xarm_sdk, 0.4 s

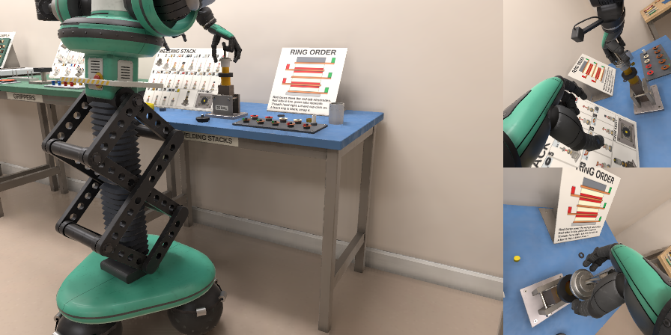R 471 -46 978, 0 0 -100, 72 -69 0, 61, tips 15 9 124, 24 85 126, 6 85 125, -10 41 63, -21 39 59. L 455 217 1040, 21 -37 -91, -46 78 -42, 47, tips 15 -4 125, 15 -90 125, 7 -43 74, -10 -40 66, -22 -39 60. Base. Camera -790 -1147 1049, 76 58 -30, 61 -79 -1
right.set_servo_cartesian([471.2, -46.5, 978.4, 179.9, -0.1, 46.2])
right.set_gripper_position(539)
right.move_thumb(14.7, 9.0, 124.2)
right.move_index(24.1, 85.0, 125.6)
right.move_middle(6.2, 84.8, 125.5)
right.move_ring(-9.9, 40.7, 63.1)
right.move_little(-21.2, 39.0, 58.7)
left.set_servo_cartesian([454.8, 216.6, 1039.5, -154.9, -0.5, -150.0])
left.set_gripper_position(421)
left.move_thumb(15.0, -3.9, 124.5)
left.move_index(14.9, -89.6, 125.1)
left.move_middle(6.5, -43.1, 73.8)
left.move_ring(-10.1, -40.3, 65.9)
left.move_little(-21.7, -39.1, 59.7)
base.move(0.0, 0.0, 0.0)

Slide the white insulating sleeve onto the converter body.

right.set_servo_cartesian([471.4, -46.3, 999.6, 179.9, -0.1, 46.2])
right.set_gripper_position(543)
right.move_thumb(14.8, 9.0, 124.2)
right.move_index(24.1, 85.8, 125.5)
right.move_middle(6.3, 84.7, 125.5)
right.move_ring(-9.9, 40.7, 65.7)
right.move_little(-21.2, 39.1, 59.7)
left.set_gripper_position(423)
left.move_thumb(15.1, -3.6, 124.5)
left.move_index(14.9, -89.8, 125.1)
left.move_middle(6.5, -43.1, 73.7)
left.move_ring(-10.1, -40.4, 66.0)
left.move_little(-21.0, -39.0, 59.2)
base.move(0.0, 0.1, 0.0)
